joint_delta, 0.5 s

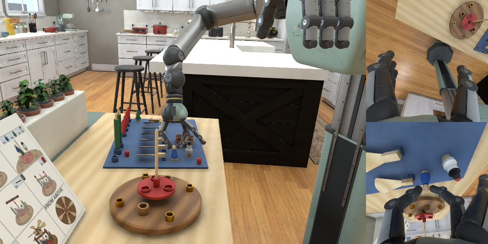R joints 72 62 -106 108 -44 -3 -33, 442 -238 67, 6 37 -93, -95 30 6, 14, tips 0 -19 144, 23 100 131, 0 13 144, -23 100 131. L joints 161 47 -139 121 -78 42 -122, 418 300 479, 0 0 -100, 0 -100 0, 126, tips 0 76 145, 23 -74 147, 0 -74 147, -23 -74 147. Torso joints 824. Base. Camera 683 680 493, -26 -90 -34, -96 27 3

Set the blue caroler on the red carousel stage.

R499499500495502502497507t500499501i500503499m500504502r500503498 B500500500
